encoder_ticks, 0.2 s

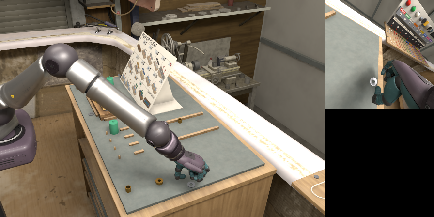R joints 39 54 -3 70 36 24 -48, 610 -395 44, 0 0 -100, 94 -34 0, 22, tips 17 21 106, 17 73 107, 6 44 74, -10 40 66, -21 39 60. Torso joints 706. Base. Camera 198 -1053 792, 36 77 -52, 91 -42 0
2489,2659,2018,2849,2453,2326,1497,22,17,21,106,17,73,107,6,44,74,-10,40,66,-21,39,60,706,0,0,2048

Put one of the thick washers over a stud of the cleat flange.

2493,2687,2031,2847,2459,2297,1487,23,17,20,106,16,73,107,6,44,74,-10,40,66,-21,39,60,706,0,0,2048
